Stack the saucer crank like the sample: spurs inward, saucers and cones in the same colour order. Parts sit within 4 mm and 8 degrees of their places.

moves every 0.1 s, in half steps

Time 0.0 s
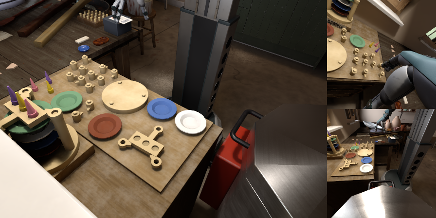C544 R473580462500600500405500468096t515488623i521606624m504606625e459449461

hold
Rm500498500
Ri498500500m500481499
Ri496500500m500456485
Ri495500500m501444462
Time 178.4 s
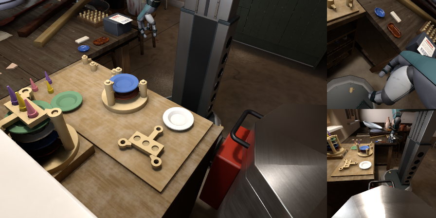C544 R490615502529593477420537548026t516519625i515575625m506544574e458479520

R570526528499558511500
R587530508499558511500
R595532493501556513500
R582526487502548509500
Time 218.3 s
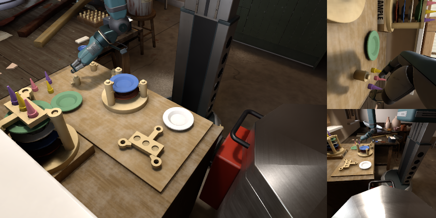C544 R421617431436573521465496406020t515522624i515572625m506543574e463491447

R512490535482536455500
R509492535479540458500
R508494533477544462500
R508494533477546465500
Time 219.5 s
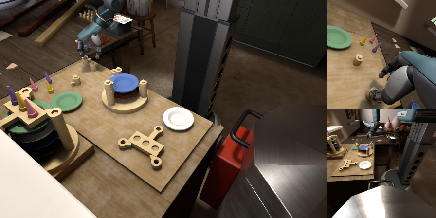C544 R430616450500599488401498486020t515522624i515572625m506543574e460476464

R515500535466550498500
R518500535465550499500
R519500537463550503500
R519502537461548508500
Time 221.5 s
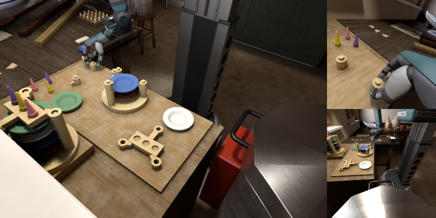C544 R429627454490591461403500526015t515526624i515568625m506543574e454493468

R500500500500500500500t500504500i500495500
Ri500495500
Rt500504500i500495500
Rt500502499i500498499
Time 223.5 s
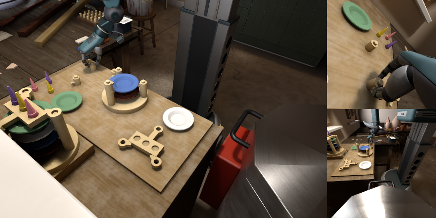C544 R429627453491598515414500449012t515528625i515565625m506544571e457487463

R503502497515478508500t500501500i500499500m500500499
R501500499505492503500t500499500i500501500m500500501
Rt500497500i500503500m500500501
Rt500495500i500505500
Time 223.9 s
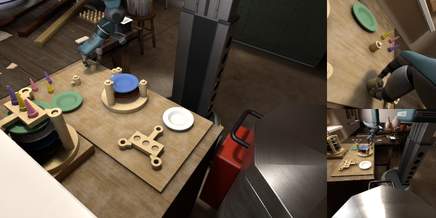C544 R429627453487597519418500443015t515526625i515567625m506544571e457487462

Ri500504500
Rm500500501
Rm500500502
R500500500499504499500
R499500501488520492500m500500502
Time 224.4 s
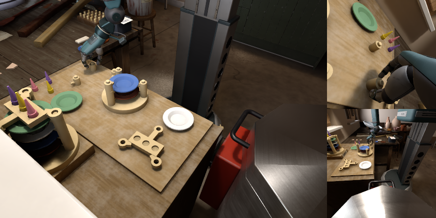C544 R429628453488598518417500444020t515523625i515571625m506544572e457487462

R496500504475540487500
R495498507463556485500
R498498510457566487500m500500501
R499500511452570491500
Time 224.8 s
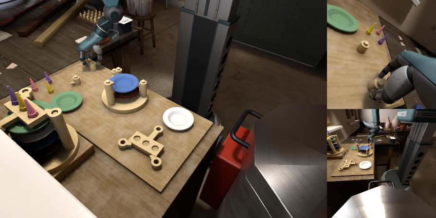C544 R429627453500600496402499478020t515523625i515571625m506543574e456487465

R502502511451568496500
R502502509453560501500
R502502509460548506500t500506500i500495500
R502502506476528506500
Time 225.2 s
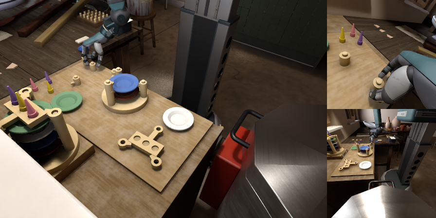C544 R429627453492593464402500522019t515523625i515570625m506543574e454492468

Rt500506500i500495500
Rt500505500i500495500
Rt500500499i500499500
Rt500503499i500497499m500500499
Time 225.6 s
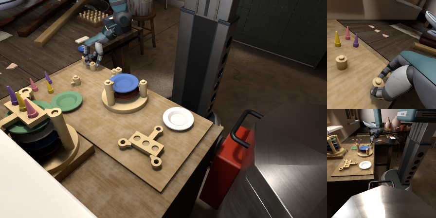C544 R429627454489591461403500526012t515528625i515566626m506543574e454493468

Rm500500498
Rt500505499i500496499m500500497
Rm500500497
hold
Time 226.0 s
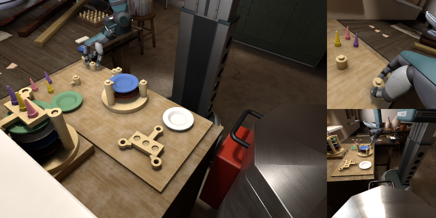C544 R429628454489591461403500526011t515528624i515566625m506544571e454493468

hold
R499500499513486497500
R497500497526472496500
R496498493536458495500
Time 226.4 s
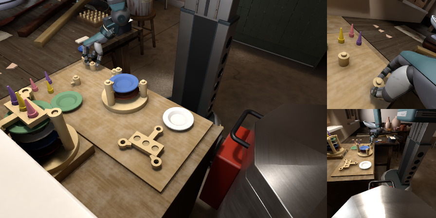C544 R429628454493594466402500519011t515528624i515566625m506543571e455491468

R498498491540450497500
R498500491541446501500
R501500492539446505500
R503500492536446508500
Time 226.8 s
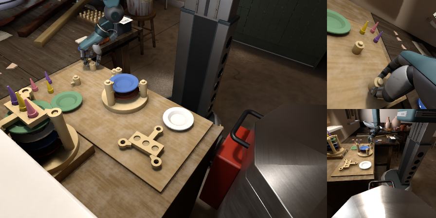C544 R429628453501600493401499483011t515529624i515566625m506543571e456487465

R503500492535446512500
R505500493530452513500
R504502496523462511500
R501502499505490503500
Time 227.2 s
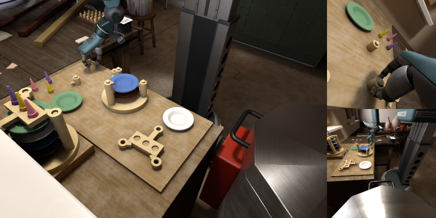C544 R429628453489598517416500446011t515529624i515566625m506543571e457487462

R499500501489518494500
R497500503481530490500
R498496504481532490500
R500472503486520493500
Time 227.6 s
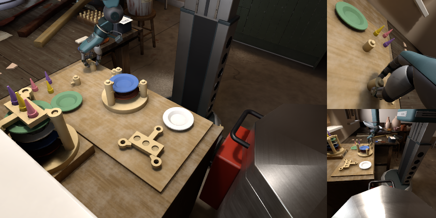C544 R429627453497600508408500461011t515529624i515566625m506543571e457486464

R503444497
R515414487500496500500
R531398475500490500500
R552406456500484500500
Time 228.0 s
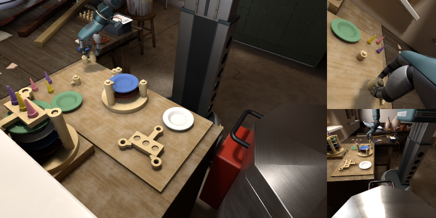C544 R432611450497600506408500461011t515529624i515566625m506543571e462470463

R572428442500480500500
R587454429500474500500
R594476422500470500500
R597492420500468497500
